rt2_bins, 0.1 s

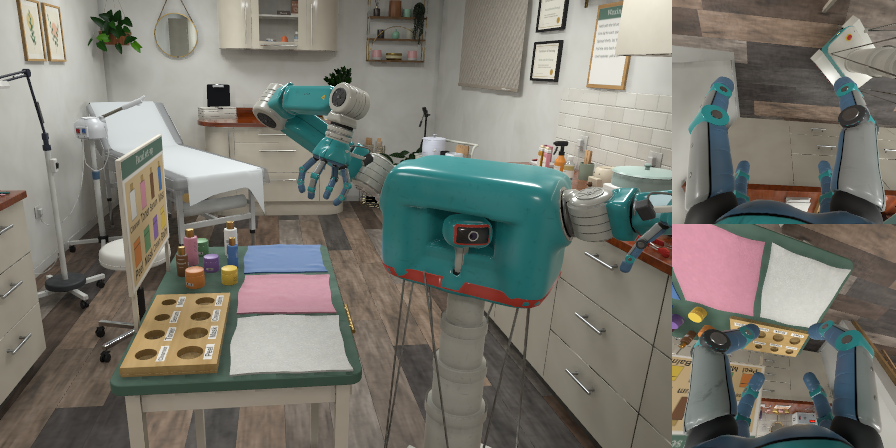R 328 -250 1150, 27 -18 -95, 95 20 23, 72, tips 0 -43 123, 43 0 123, 0 43 123, -43 0 123. L 374 442 1136, 0 -1 -100, 0 -100 1, 126, tips 0 73 123, 73 0 123, 0 -73 123, -73 0 123. Base. Camera 1261 411 1426, -80 -53 -29, -56 83 2

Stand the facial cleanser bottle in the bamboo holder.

0 128 128 128 128 128 128 110 128 128 128 128 128 128 128 128 128 128 128 128 128 128 128 128 128 128 0 128 128 128 128 128 128 128 128 128 128 128 128 138 130 117
